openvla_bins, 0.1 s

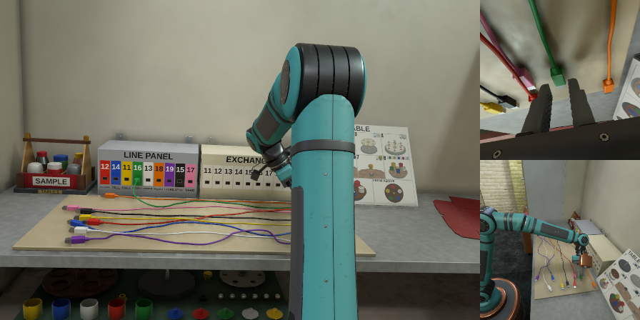R 184 119 1220, 51 84 16, 0 -19 98, 22. Camera 381, 6 -98 -19

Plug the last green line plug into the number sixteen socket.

128 131 129 128 128 128 51
